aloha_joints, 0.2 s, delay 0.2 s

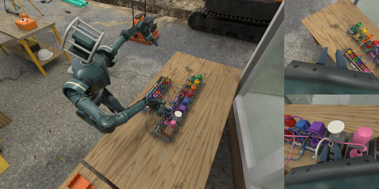R joints 84 27 -96 89 36 -52 69, 644 -57 72, 77 20 -61, 25 -97 0, 14. L joints 102 86 -62 118 78 -101 48, 407 451 306, 57 24 -79, 40 -92 1, 27. Torso joints 365. Base. Camera 686 -720 988, -24 63 -74, 95 31 -4
[1.778, 1.507, -1.090, 2.052, 1.364, -1.764, 0.846, 0.24, 1.464, 0.473, -1.675, 1.560, 0.632, -0.916, 1.204, 0.12, 0.365, 0.000, 0.000, 0.000]

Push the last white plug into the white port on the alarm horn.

[1.777, 1.507, -1.090, 2.052, 1.364, -1.762, 0.846, 0.24, 1.468, 0.469, -1.674, 1.554, 0.646, -0.918, 1.195, 0.00, 0.365, 0.000, 0.000, 0.000]
